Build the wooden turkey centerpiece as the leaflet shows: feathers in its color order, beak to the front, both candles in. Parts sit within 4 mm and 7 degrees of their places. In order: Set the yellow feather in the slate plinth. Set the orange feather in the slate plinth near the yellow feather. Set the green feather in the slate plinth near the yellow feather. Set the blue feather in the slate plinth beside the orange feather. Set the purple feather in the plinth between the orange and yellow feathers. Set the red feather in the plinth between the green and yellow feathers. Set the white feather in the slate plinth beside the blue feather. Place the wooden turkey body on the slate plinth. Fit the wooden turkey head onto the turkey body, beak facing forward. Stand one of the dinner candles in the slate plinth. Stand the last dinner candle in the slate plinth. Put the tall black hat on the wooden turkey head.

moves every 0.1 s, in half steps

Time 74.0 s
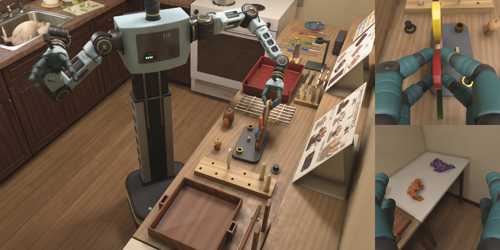C539 R392657507515524404402513488112t519434631i519566631m481566631r481434631e362714580 L597751598468559426409504542003t519508631i519490631m481492631r481511630e577680693

L494508492
L496508494
hold
hold
hold
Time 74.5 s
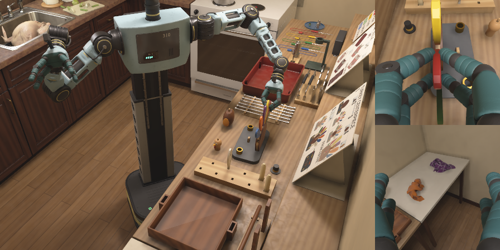C539 R392657507515524404402513488112t519434631i519566631m481566631r481434631e362714580 L596752597468559426409504542003t519508631i519490631m481492631r481511630e577680692

Lt500491496i500515494m500513495r500487494
L498500500t500496498i500507497m500506497r500494497
Lt500501500i500499500m500499500r500501500
Lt500503500i500497500m500497500r500503500
Lt500504500i500495500m500496500r500504500
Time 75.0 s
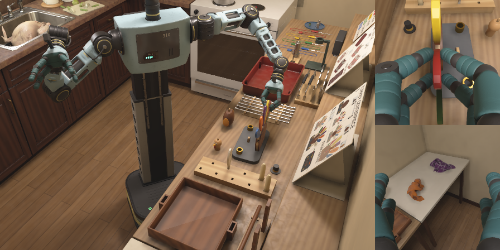C539 R392657507515524404402513488112t519434631i519566631m481566631r481434631e362714580 L596752597468559426409504542007t519511631i519487631m481490631r481513630e577680692

Lt500514500i500487500m500486500r500513500
Lt500514500m500486500
Lt500510500i500491500m500489500r500508501
hold
Li500499500
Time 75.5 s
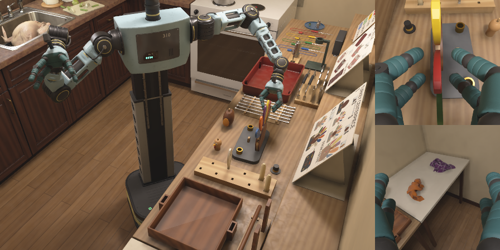C539 R392657507515524404402513488112t519434631i519566631m481566631r481434631e362714580 L596752597468559426409504542032t519524631i519476631m481476631r481524631e578680692

hold
L500494506
L502490512
L507482524
L513474534
